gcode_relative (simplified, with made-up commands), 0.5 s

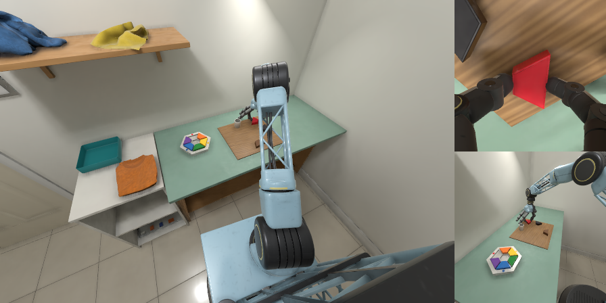R 842 -306 39, 2 4 -100, 52 86 5, 38, tips 0 -32 176, 30 119 162, 0 29 177, -30 119 162. Camera 15 180 741, 63 -20 -75, -30 -95 0

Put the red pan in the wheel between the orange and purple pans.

G91 G1 X-2.6 Y23.2 Z54.0 A0.0 B0.0 C-4.3 S22.5
M100 (index) 0.0 -13.3 8.8
M100 (middle) 0.0 -0.9 0.5
M100 (ring) 0.0 -13.3 8.8
